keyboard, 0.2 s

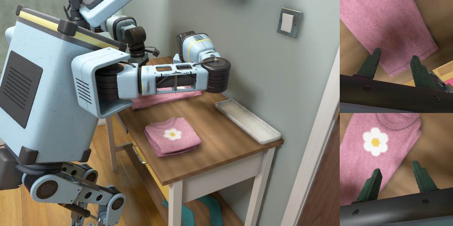R 79 558 1204, 3 97 25, 94 5 -33, 56. L -130 557 1198, 7 100 1, -36 4 -93, 55. Base. Camera 659, 0 52 85, 100 -1 0

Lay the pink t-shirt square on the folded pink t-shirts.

R> a11 f1 s3 k1 q6 l1 L> d8 f1 w14 k1 e6
